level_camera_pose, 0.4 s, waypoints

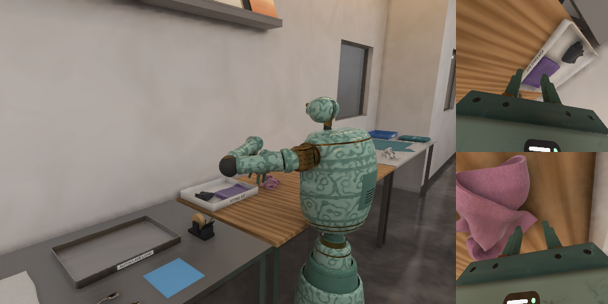R 231 671 1982, -10 99 14, -82 0 -58, 41. L 98 476 1548, -18 91 38, -88 -32 36, 38. Base. Camera 706, 0 22 98, 100 1 0
R558668745490599514418500442041 L524619637482591538412468536038 B500500500

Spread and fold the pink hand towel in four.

R558670746491599513418500442041
